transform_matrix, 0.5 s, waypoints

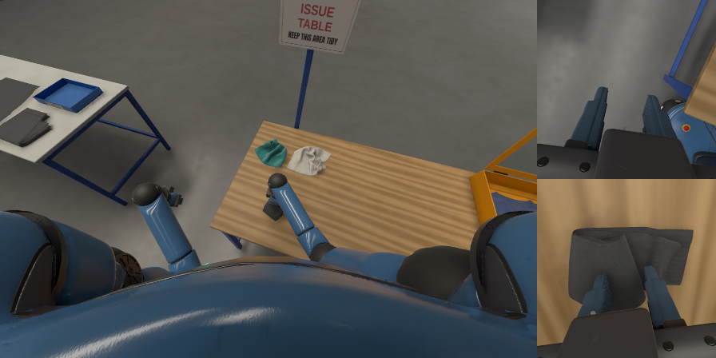R 446 -38 52, 2 -1 -100, 97 -26 3, 40. L 401 403 192, 32 15 -93, -15 -97 -21, 42. Base. Head 0 60. Camera 97 0 898, 50 0 -87, 0 -100 0
right matrix: 0.259 0.966 0.023 0.446 0.966 -0.258 -0.012 -0.038 -0.006 0.026 -1.000 0.052; gripper: 0.040
left matrix: 0.934 -0.150 0.324 0.401 -0.209 -0.966 0.155 0.403 0.290 -0.212 -0.933 0.192; gripper: 0.042
base: 0.000 0.000 0.000
head: 0.001 1.048

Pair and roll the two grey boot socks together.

right matrix: 0.256 0.966 -0.046 0.446 0.967 -0.256 0.007 -0.038 -0.005 -0.047 -0.999 0.032
left matrix: 0.934 -0.150 0.324 0.400 -0.209 -0.966 0.154 0.403 0.290 -0.212 -0.933 0.192
head: 0.003 1.046
